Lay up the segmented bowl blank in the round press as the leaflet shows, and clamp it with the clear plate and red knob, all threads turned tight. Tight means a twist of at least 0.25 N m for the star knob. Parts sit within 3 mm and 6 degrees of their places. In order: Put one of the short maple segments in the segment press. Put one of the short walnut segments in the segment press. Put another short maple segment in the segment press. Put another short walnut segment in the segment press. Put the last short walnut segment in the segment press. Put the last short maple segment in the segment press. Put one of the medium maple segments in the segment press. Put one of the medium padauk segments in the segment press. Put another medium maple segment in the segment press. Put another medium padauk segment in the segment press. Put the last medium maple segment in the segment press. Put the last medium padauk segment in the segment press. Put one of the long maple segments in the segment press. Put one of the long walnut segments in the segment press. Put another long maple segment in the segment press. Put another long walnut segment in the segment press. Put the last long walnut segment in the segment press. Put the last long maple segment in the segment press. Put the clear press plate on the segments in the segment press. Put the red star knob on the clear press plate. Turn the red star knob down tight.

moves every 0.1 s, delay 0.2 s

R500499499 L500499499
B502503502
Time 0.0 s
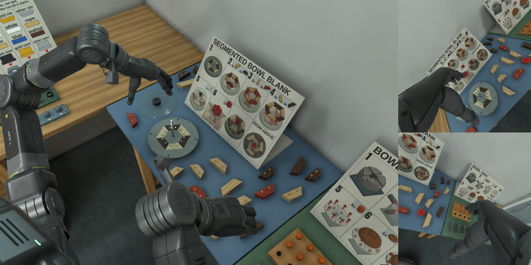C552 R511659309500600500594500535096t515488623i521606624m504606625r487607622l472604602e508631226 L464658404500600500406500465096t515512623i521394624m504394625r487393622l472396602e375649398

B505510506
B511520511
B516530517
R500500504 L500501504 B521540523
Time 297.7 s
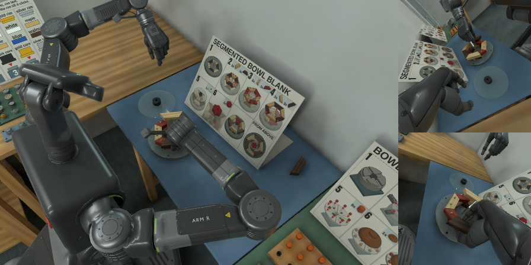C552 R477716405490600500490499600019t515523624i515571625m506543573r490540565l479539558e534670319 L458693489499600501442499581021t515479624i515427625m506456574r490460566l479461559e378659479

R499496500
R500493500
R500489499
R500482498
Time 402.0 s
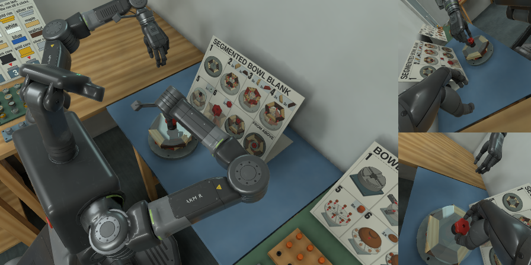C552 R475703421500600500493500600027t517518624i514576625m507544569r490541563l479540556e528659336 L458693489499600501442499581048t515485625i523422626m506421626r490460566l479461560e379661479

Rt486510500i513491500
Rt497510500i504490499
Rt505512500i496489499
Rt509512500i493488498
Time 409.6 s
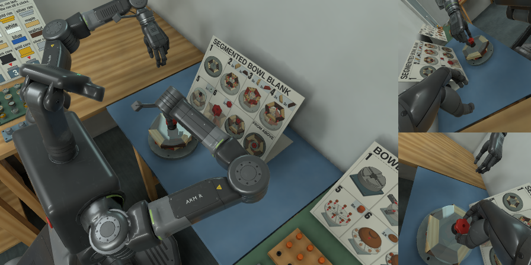C552 R475704421500600500493500600024t516520625i514574625m507544569r490541563l479540556e529659336 L458693489499600501442499581048t515485625i523422626m506421626r490460566l479461560e379661479

Rt480505500i518495500
Rt481509499i518492499
Rt490510499i510491499
Rt500511500i500490499
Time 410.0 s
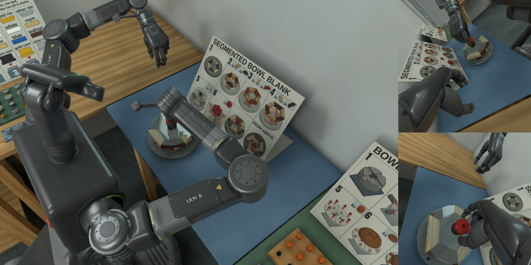C552 R475704421500600500493500600027t504518625i526575626m507544569r490541563l479540556e528659336 L458693489499600501442499581048t515485625i523422626m506421626r490460566l479461560e379661479

Rt507512500i494488499
Rt509511500i493489498
Rt510507500i495493498
Rt511506500i494494498
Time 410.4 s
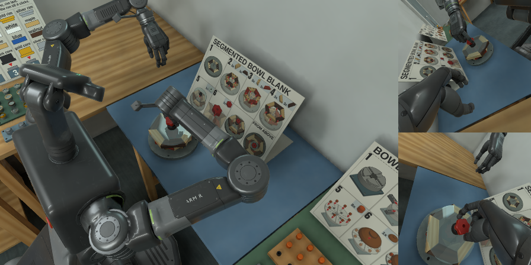C552 R475704421500600500493500600010t495528624i533564625m507544569r490541563l479540556e528659336 L458693489499600501442499581048t515485625i523422626m506421626r490460566l479461560e379661479

Rt512506500i492494498
Rt513506499i491494498
Rt514507498i491494497
Rt514508497i491493497
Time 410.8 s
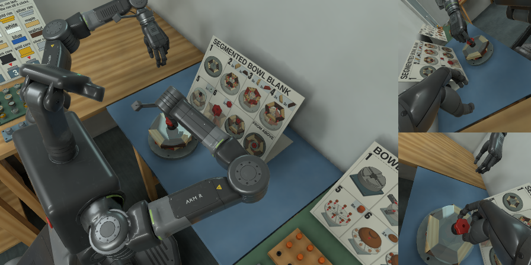C552 R475704421500600500493500600013t498527624i531566625m507544569r490541563l479540556e528659336 L458693489499600501442499581048t515485625i523422626m506421626r490460566l479461560e379661479

Rt514510497i492492497
Rt512511497i493491498
Rt509512498
Rt504498500i498503500
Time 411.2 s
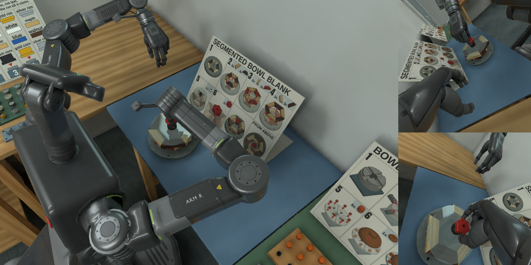C552 R475704421500600500493500600021t510521624i519571625m507544569r490541563l479540556e529659336 L458693489499600501442499581048t515485625i523422626m506421626r490460566l479461560e379661479

Rt502495500i499505500
Rt499495500i501505500
Rt491498500i508502500
Rt483503500i517497500
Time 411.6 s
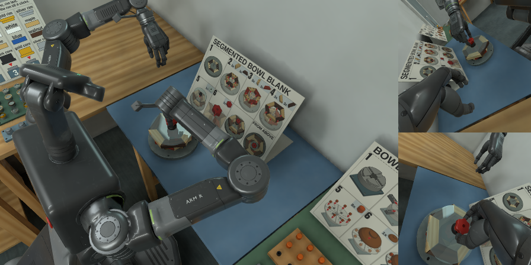C552 R475704421500600500493500600025t517519624i514575625m507544569r490541563l479540556e529659336 L458693489499600501442499581048t515485625i523422626m506421626r490460566l479461560e379661479

Rt480508500i519492500
Rt486509500i513491500
Rt496510500i504491500
Rt505512500i496489499
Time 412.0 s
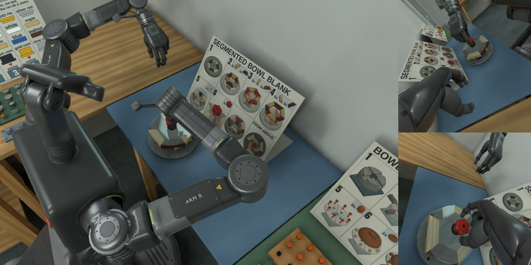C552 R475704421500600500493500600024t500520625i530574625m507544569r490541563l479540556e528659336 L458693489499600501442499581048t515485625i523422626m506421626r490460566l479461560e379661479

Rt509513499i493488497
Rt510508500i494492498
Rt510507500i494493498
Rt511506500i493494498
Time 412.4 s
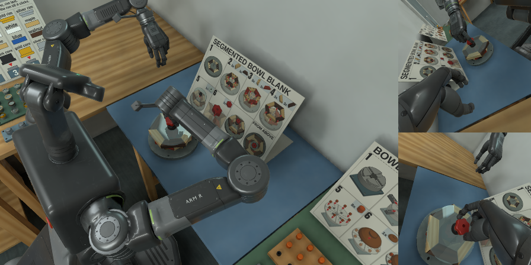C552 R475704421500600500493500600011t496528624i534564625m507544569r490541563l479540556e528659336 L458693489499600501442499581048t515485625i523422626m506421626r490460566l479461560e379661479

Rt512506499i492494498
Rt514507498i491494497
Rt514508497i491493497
Rt514509497i491492497
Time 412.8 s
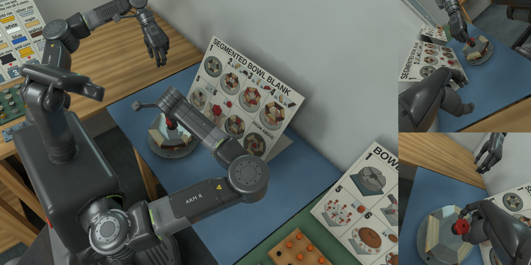C552 R475704421500600500493500600015t501526625i529567625m507544569r490541563l479540556e528659336 L458693489499600501442499581048t515485625i523422626m506421626r490460566l479461560e379661479

Rt512510498i492491498
Rt510511498
Rt504499500i497502500
Rt503495500i499505500
